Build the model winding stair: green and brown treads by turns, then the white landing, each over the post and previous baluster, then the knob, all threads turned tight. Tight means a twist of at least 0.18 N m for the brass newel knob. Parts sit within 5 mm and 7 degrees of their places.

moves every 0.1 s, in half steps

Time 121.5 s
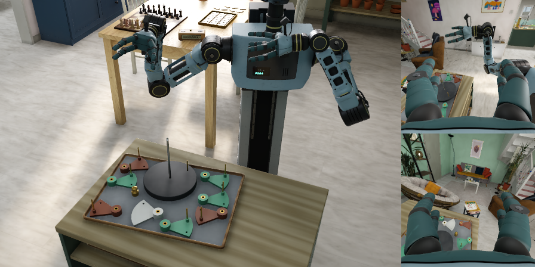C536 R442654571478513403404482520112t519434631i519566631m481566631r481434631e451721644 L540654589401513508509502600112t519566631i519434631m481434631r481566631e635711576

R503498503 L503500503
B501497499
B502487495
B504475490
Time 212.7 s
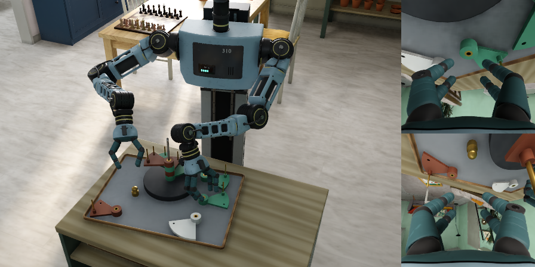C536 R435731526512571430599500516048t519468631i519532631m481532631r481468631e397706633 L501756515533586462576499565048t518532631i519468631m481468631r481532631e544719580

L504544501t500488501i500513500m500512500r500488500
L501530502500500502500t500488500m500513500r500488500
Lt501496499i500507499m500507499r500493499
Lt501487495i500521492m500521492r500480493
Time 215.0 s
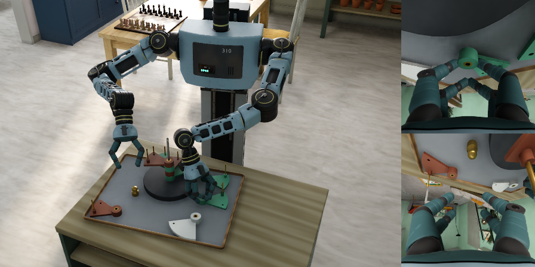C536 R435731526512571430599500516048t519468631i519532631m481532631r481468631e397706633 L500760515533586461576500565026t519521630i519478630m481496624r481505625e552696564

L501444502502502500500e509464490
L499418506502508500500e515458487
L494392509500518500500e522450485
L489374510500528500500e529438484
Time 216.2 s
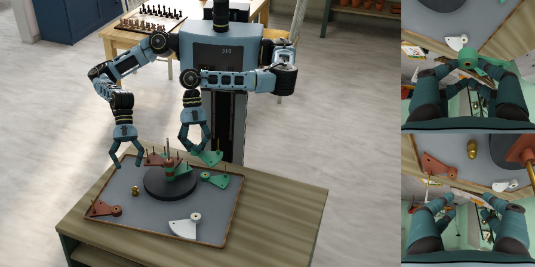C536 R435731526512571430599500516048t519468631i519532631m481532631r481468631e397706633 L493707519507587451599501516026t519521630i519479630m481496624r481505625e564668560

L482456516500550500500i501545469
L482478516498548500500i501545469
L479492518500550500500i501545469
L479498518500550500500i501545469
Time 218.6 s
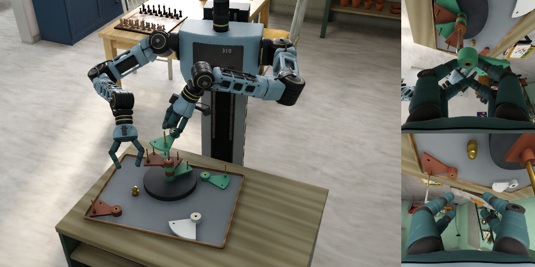C536 R435731526512571430599500516048t519468631i519532631m481532631r481468631e397706633 L471702536450587497506500400026t519521630i519479630m481496624r481505625e568677559

L485498521500548500500i502545469
L485498521500548500500i502545469
L485500521500550500500i502545469
L485500519498550501500i502545468
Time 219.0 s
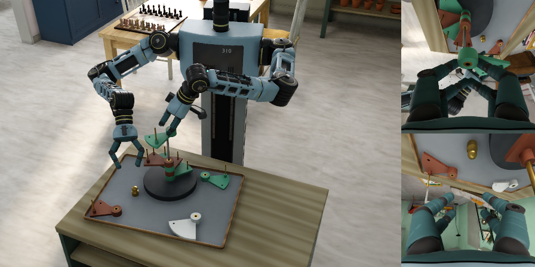C536 R435731526512571430599500516048t519468631i519532631m481532631r481468631e397706633 L468702540452587513475501403026t519521630i519479630m481496624r481505625e562677559

L487500519498548501500i503545468
L489502520500544500500i503545468
L492510517500538500500i503545468
L493516513500530500500i503545468
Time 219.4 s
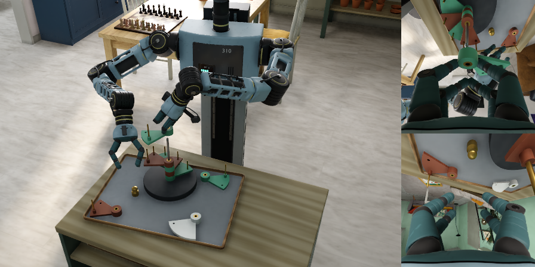C536 R435731526512571430599500516048t519468631i519532631m481532631r481468631e397706633 L465702543457587525451501413026t519521630i519479630m481496624r481505625e555677561

L496518507i503545468
L499514504498510500500i503545468
L501508504i503545468
Li503545468
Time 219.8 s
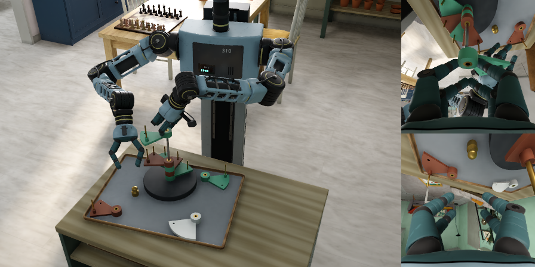C536 R435731526512571430599500516048t519468631i519532631m481532631r481468631e397706633 L464705544459587528444500417026t519521630i519479630m481496624r481505625e553678562

Li503545468
Li503545468
Li503545468
Li503545468
L505500503501500502500i503545468
L505504503503500503500i503545468
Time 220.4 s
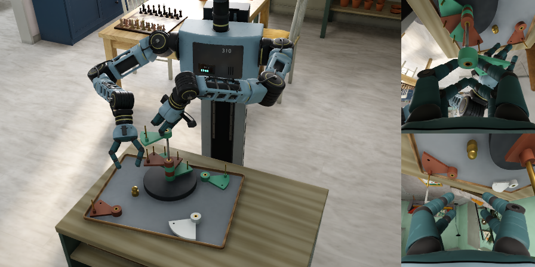C536 R435731526512571430599500516048t519468631i519532631m481532631r481468631e397706633 L465706544459587528443500418026t519521630i519479630m481496624r481505625e553679561

L507508504505500505500i503545468e511506497
L505514503i503545468
L505518503i503545468
L503520503i503545468
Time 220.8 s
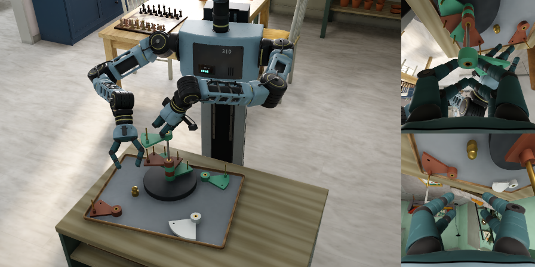C536 R435731526512571430599500516048t519468631i519532631m481532631r481468631e397707633 L465708544458585530443501418026t519521630i519479630m481496624r481505625e555680561

L503522503i503545468
L503526503i503545468
L503534503i503545468
L503544503i504545468
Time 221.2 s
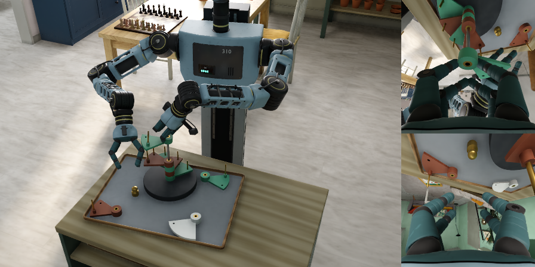C536 R435732526512571430599500516048t519468631i519532631m481531631r481468631e397707633 L465712544457585530443500418026t519520629i519478631m481496624r481505625e556682561

L501546502t499472487i504545468
Rm500503500 L501548502i504545467
Rm500507500 L502544500i504545467
Rm500507500 L504528501i504545467
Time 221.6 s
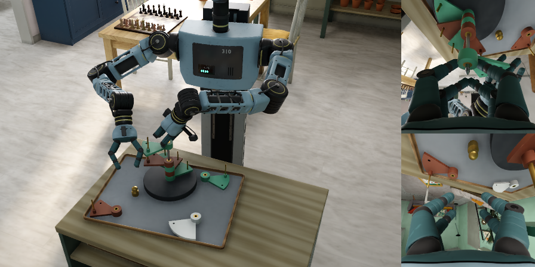C536 R435732526512570430599500517046t519468631i519530631m481531631r481468631e396707633 L465718544457585530444501417026t517520629i519478630m481496624r481505625e557686561

L503530503i504545468
R506494501500502500500 L502536500t501472487i503545468
Ri500505500m500499500 L502544500i503545468
Ri500508500m500499500 L504554501t502471485i500544471
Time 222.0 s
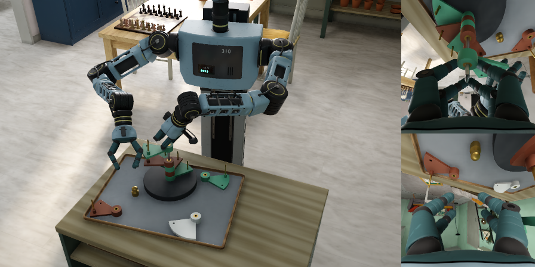C536 R434732526511570429599502517039t519468631i519524631m481533631r481468631e396707633 L465722544458586530443501417026t517520629i519478630m481496624r481505625e557687561

Ri500511500 L503560503
Ri500513499 L501556502
Ri500505500 L503538503
Ri500499500 L503528503
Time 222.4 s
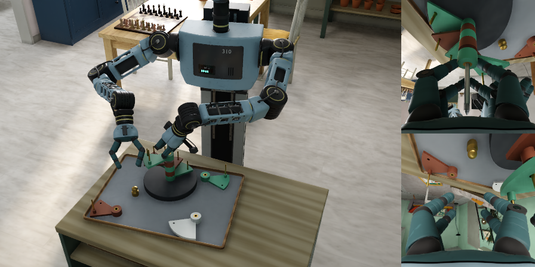C536 R435731526511570430599500516051t519468631i519535631m481533631r481468631e397707633 L465731544457585530443501418026t519520629i519478630m481496624r481505625e557692562

L504516501
hold
hold
hold
Lt500479491i501534483m500518488r500481488
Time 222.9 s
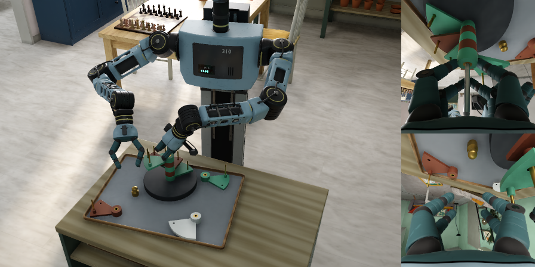C536 R435731526511570430599500516048t519468631i519533631m481533631r481468631e397707633 L465733544457585530443501418026t519520629i519478630m481496624r481505625e557693562

Lt500494498i500511497m500506497r500494497
Lt500501500i500499500m500499500r500501500
Lt500503500i500497500m500497500r500503500
Lt500505500i500495500m500494501r500506501
Lt500511501i500489500m500482504r500518504
Lm500480505r500520504
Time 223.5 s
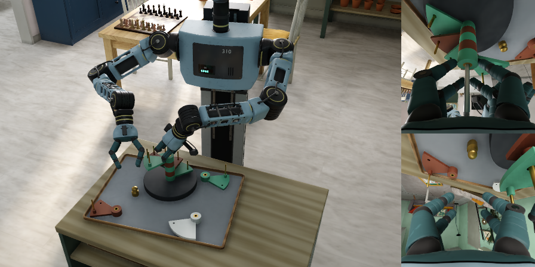C536 R435731526511570430599500516048t519468631i519533631m481533631r481468631e397707633 L465733544457585530443501418039t519527630i519472630m481488626r481513627e557693562

Lt500505501i500496501m500482504r500518504
Lm500488503
Lr500506502
R502498500 L501496502m500496501
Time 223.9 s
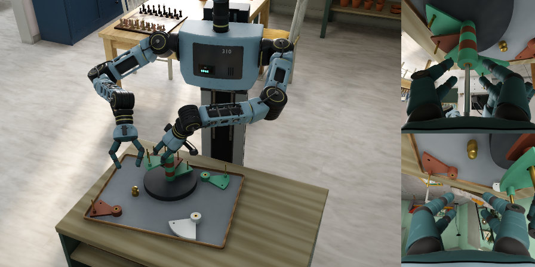C536 R435731526511570430599500516048t519468631i519533631m481533631r481468631e397707633 L465733544457585530443501418048t519532631i519467631m481470631r481530631e557693562

R499498498500504500500 L501488502e496488499
R496498491500508500500 L503474503r500501500e499484498
R488498481500516500500 L506456501500498500500m500499500e503478497
R482502471500524500500 L513444499502494500500e510478494
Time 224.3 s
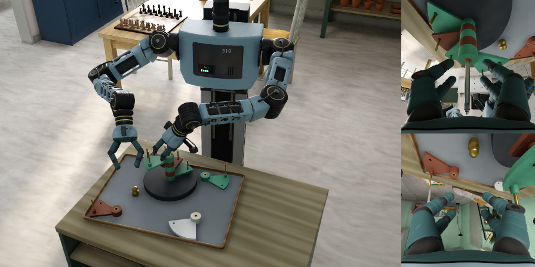C536 R434731525509570430599500512048t519468631i519533631m481533631r481468631e397707631 L465730544457585530444501417048t519532631i519468631m481469631r481531631e557691562

R476508461500532500500 L526450494501488502500e531484491
R472520454500538500500 L542466490501478502500e554492488
R474538455500538500500 L561482484501468504500
R477550459500534502500 L575492481503460505500
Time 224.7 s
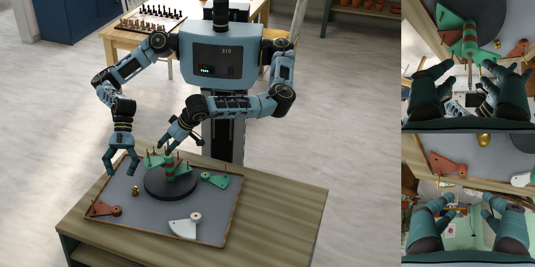C536 R429734517496571430600499493048t519468631i519533631m481533631r481468631e402711625 L470723542453585525453501412048t519532631i519468631m481468631r481532631e565689560

R482548471500526502500 L583496479504456507500
R488538483500518502500 L586498478504452507500
R494522492 L588498476502452507500
L588498476502452507500
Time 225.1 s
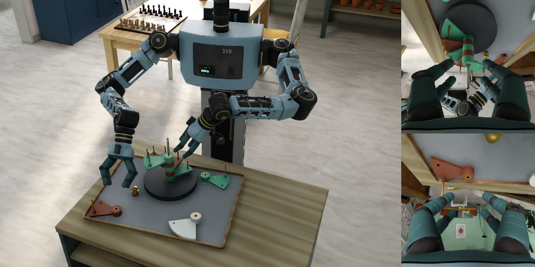C536 R427741513487571431598500482048t519468631i519533631m481533631r481468631e405714622 L482723539446583515474501403048t519532631i519468631m481468631r481532631e583692561

L590498477501452506500
L590500477501452506500
L590498477501452506500e596498538
L588498478500452508500e589492540
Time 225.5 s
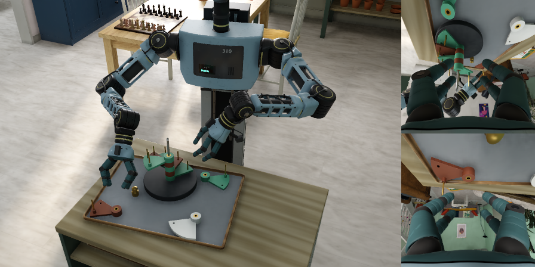C536 R426742513486571431598500481048t519468631i519533631m481533631r481468631e406714622 L498723534440580497506500400048t519532631i519468631m481468631r481532631e600693566

L588498478498452508500
L588500478499452506500
L588500478499452506500
L588500478499452506500
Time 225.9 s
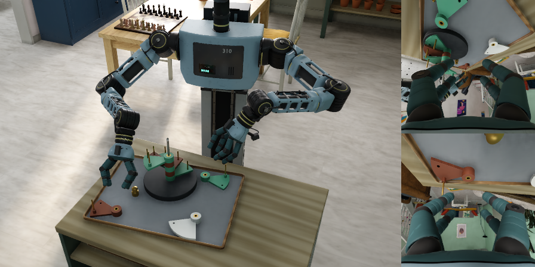C536 R426742513486571431598500481048t519468631i519533631m481533631r481468631e406714622 L513723529440577479533500406048t519532631i519468631m481468631r481532631e614692574

L588498478497452505500
L588498478497452505500
L590498478495452505500
L588500478495450505500
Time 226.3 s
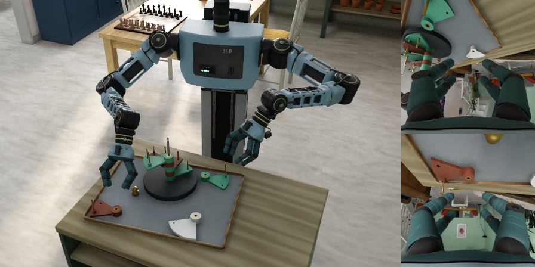C536 R427742513486571431598500481048t519468631i519533631m481533631r481468631e406714622 L527722525446575462558500418048t519532631i519468631m481468631r481532631e624690583

L587502480495450505500
L585510479495452505500
L580528482495456503500
L570542484495462503500
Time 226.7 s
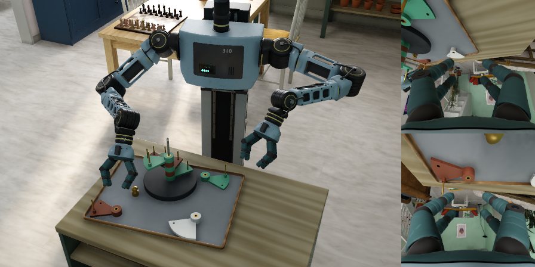C536 R427742513486571431598500481048t519468631i519533631m481533631r481468631e406714622 L542724521456572446578500437048t519532631i519468631m481468631r481532631e631687592

L552546488498470501500
L534540494498480501500
L519526498
hold
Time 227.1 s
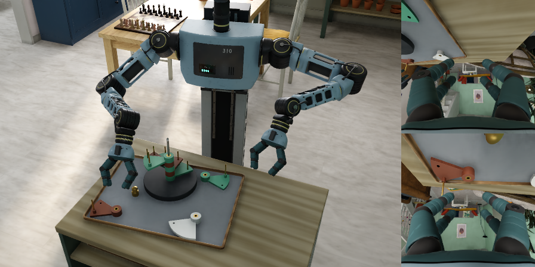C536 R427742513486571431598500481048t519468631i519533631m481533631r481468631e406714622 L549730519463571440585500448048t519532631i519468631m481468631r481532631e633687595

hold
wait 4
R498498501 L498498501
hold
hold
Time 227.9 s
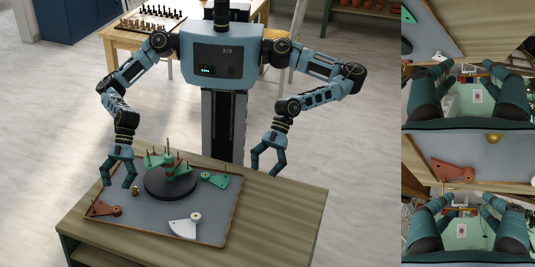C536 R426742513486571431598500481048t519468631i519533631m481533631r481468631e406714622 L549731519464571439586500449048t519532631i519468631m481468631r481532631e633688595

hold
R500500500 L500498502
R498504491
R496512481
R493526461
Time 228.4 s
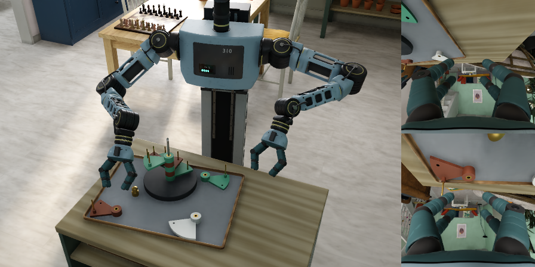C536 R426743512486571431598500481048t519468631i519533631m481533631r481468631e406715621 L549731519464571439586500449048t519532631i519468631m481468631r481532631e633688595

R492540447
R492554449
R495564462
R497564479498500500500
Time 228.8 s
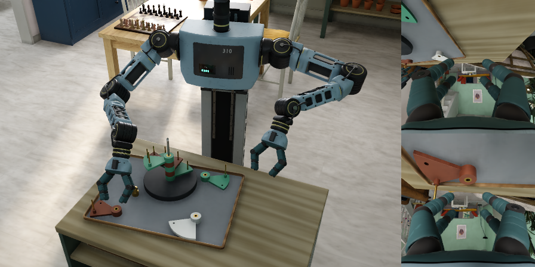C536 R425749504486571431598500481048t519468631i519533631m481533631r481468631e411716615 L549731519464571439586500449048t519532631i519468631m481468631r481532631e633688595

R498558491t500506500i500494500m500494500r500506500
R500546500t500512500i500488500m500488500r500512500
R501532502t500512500i500488500m500488500r500512500
Rt500503499i500495499m500495499r500506499
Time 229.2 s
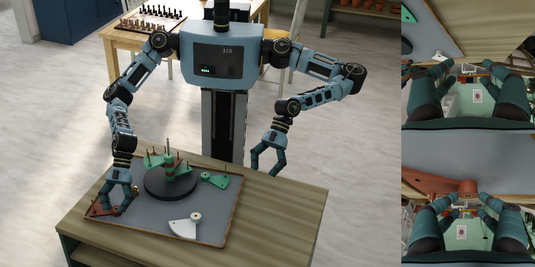C536 R425759502486571430598500481030t519477631i519524631m481524631r481477631e414719615 L549731519464571439586500449048t519532631i519468631m481468631r481532631e633688595

Rt500512496i500480493m500481493r500519493
R500504502t500522490i500465483m500468484r500533483
Rt500530484i500457472m500460474r500540473
Rt500530484i500456471m500471480r500528479
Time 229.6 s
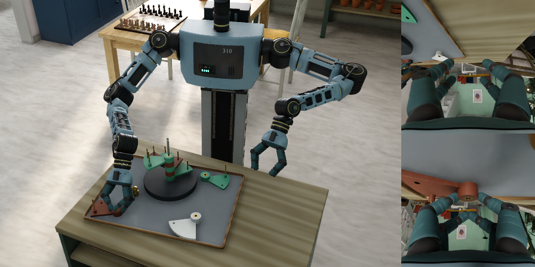C536 R425760502486570430598500481026t519480630i519522630m481506625r481496625e414719615 L549731519464571439586500449048t519532631i519468631m481468631r481532631e633688595

Rt500532484i500453469m500472480r500527480
hold
Ri500453468
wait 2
R500490502
R500474502
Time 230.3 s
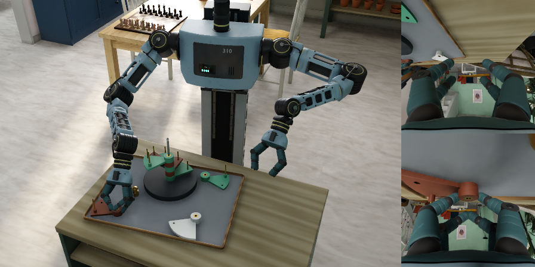C536 R425760502486571430598500481026t519480629i519522630m481505625r481496625e414719615 L549731519464571439586500449048t519532631i519468631m481468631r481532631e633688595

R500446502500496500500
R500418502500492500500
R499392504500482500500
R500374502500474500500
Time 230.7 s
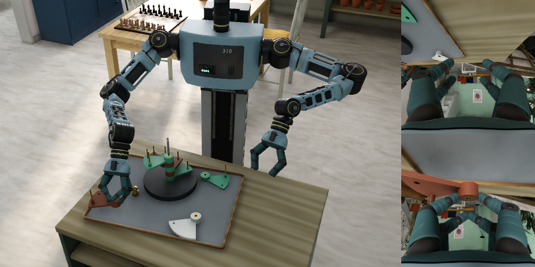C536 R425749502489571430599500485026t519480629i519522630m481505625r481496625e411716615 L549731519464571439586500448048t519532631i519468631m481468631r481532631e633688595

R501364502500464500500
R503360503500456500500
R506358508500452500500
R515360514500450500500
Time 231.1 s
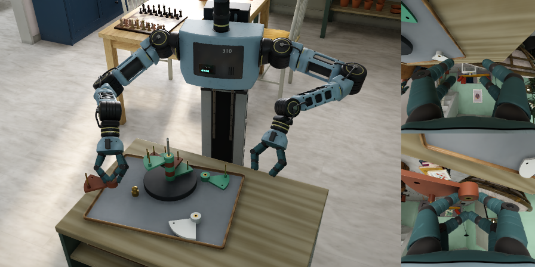C536 R426724502507571430600500510026t519480629i519522630m481505625r481496625e406707614 L549731519464571439586500449048t519532631i519468631m481468631r481532631e633688595

R530366528498450500500
R547378542498452500500
R568400560500452498500
R583424572500452498500
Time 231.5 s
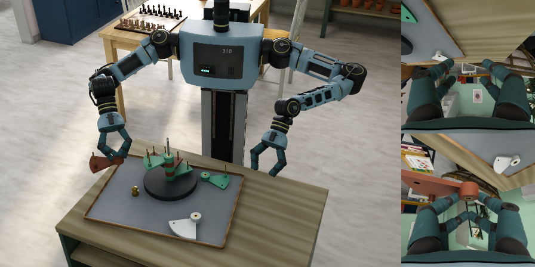C536 R434705509526571434593500536026t519480629i519522630m481505625r481496625e403700613 L549731519464571439586500448048t519532631i519468631m481468631r481532631e633688595

R594452580500452500500
R601474586500450500500
R603488591500450500500
R605496591500450498500
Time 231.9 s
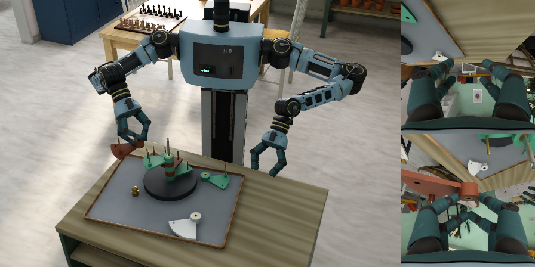C536 R450701523542570443580500559026t519480629i519522630m481505625r481496625e401700616 L549731519464571439586500448048t519532631i519468631m481468631r481532631e633688595

R603500591502450499500
R599504586502452499500
R585510574502458499500
R566518559500468498500
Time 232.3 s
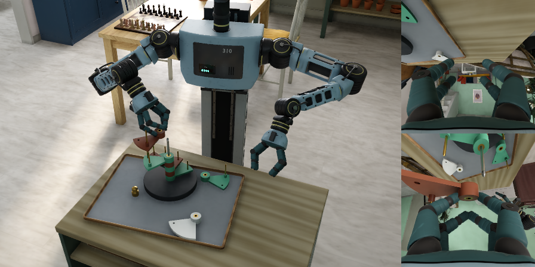C536 R466702537555571455563499577026t519480629i519522630m481505625r481496625e401702617 L549731519464571439586500449048t519532631i519468631m481468631r481532631e633688595

R544520539500478500500
R525518525
hold
R504504507500496498500
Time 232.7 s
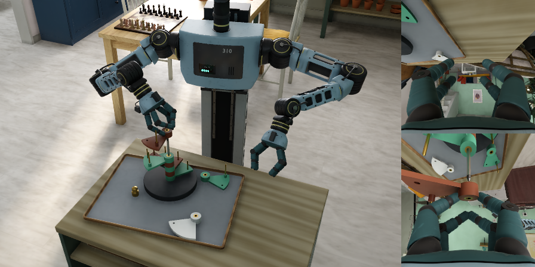C536 R470705541558571459558500582026t519480629i519522630m481505625r481496625e401704618 L549731519464571439586500449048t519532631i519468631m481468631r481532631e633688595

hold
hold
R500498502500500500500
hold
R500500502
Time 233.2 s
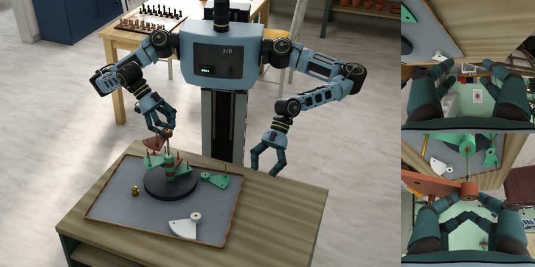C536 R470705541559570460557499582026t519480629i519522630m481505625r481496625e402704618 L549731519464571439586500449048t519532631i519468631m481468631r481532631e633688595

R500506502
R500512502
R500516502
R500520502e496500507
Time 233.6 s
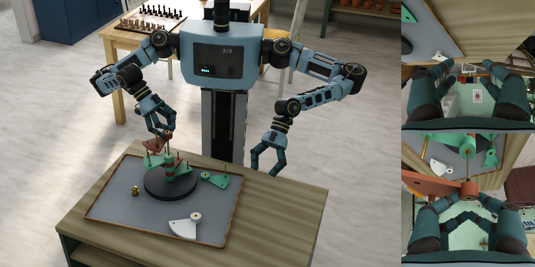C536 R470707541559570460557499582026t519480629i519522630m481505625r481496625e401705619 L549731519464571439586500449048t519532631i519468631m481468631r481532631e633688595

R500522502
R500524502
R500528502
R500530502
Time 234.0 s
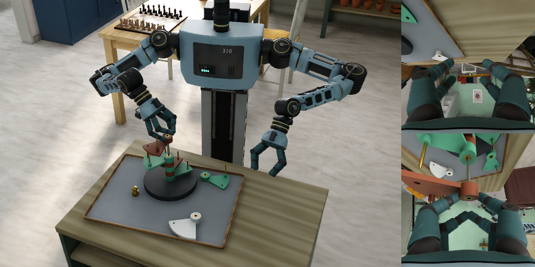C536 R470711541559570460557499582026t519480629i519522630m481505625r481496625e401705621 L549731519464571439586500449048t519532631i519468631m481468631r481532631e633688595

R500528502
R500526502
R500524502
R500528502
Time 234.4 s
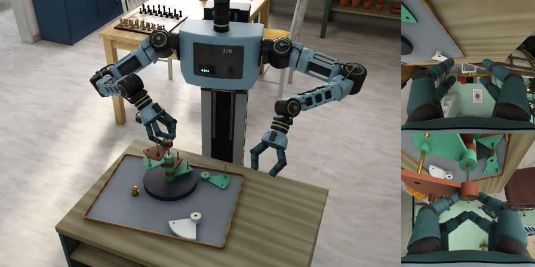C536 R470716541559570460557499582025t519480629i519522630m481505625r481496625e401707622 L549731519464571439586500449048t519532631i519468631m481468631r481532631e633688595

R500538502
R500546502
R500550502
R500544502500500502500
